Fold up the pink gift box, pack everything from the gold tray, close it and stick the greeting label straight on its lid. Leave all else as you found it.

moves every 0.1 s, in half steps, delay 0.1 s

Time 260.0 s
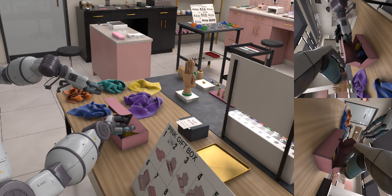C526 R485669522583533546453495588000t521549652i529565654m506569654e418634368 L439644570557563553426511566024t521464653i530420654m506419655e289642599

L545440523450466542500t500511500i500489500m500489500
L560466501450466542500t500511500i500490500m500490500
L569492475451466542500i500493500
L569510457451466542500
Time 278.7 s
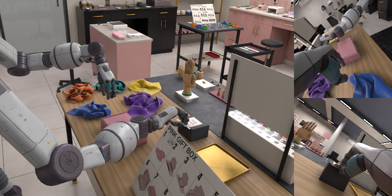C526 R548675546570562536555421528000t522549654i530568655m506568655e434645422 L449664593500600500434500575032t521468653i530416654m506416654e325631614

R488460494t501512496
R480452490i499492497
R476448485e507488463
R473442486e511484461
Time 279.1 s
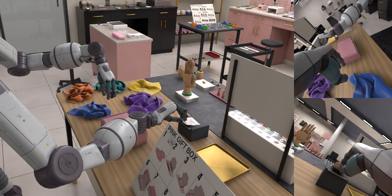C526 R545667545570562536555421528000t522552653i530568655m505567655e435644418 L449664593500600500434500575032t521468653i530416654m506416654e325631614

R478428486e516480461
R473422491e516480465
R446444492504500497500e492498467
R412476493505500494500e463520467
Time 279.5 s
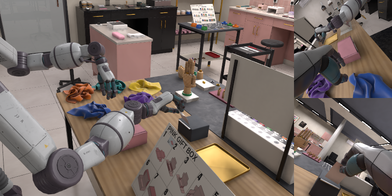C526 R539652542570562536555421528000t522552653i529568655m505567655e438640409 L449664593500600500434500575032t521468653i530416654m506416654e325631614

R393496495508500493500e447532468
R394492495508500493500
R395500494508500493500
R395510494508500493500e438534477
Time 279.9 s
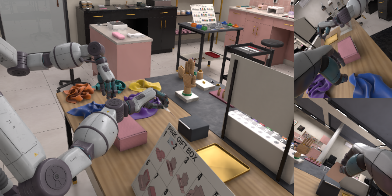C526 R518648541572557540551418524000t522552653i529568655m505567655e428645403 L449663593501600500434500575032t521468653i530416654m506416654e325630614

R394518495508500493500e439530478
R397522495508500493500e438530482
R397530495508500493500e434528484
R396538496508500493500
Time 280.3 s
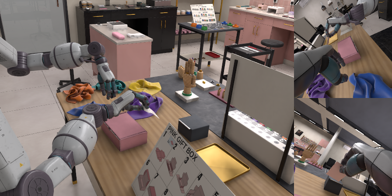C526 R496651539575551543548414519000t522552653i529568655m505567655e415652398 L449663593501600500434500575032t521468653i530416654m506416654e325630614

R399536496508500493500
R405538496506500492500
R440524499505500496500e468510493
hold
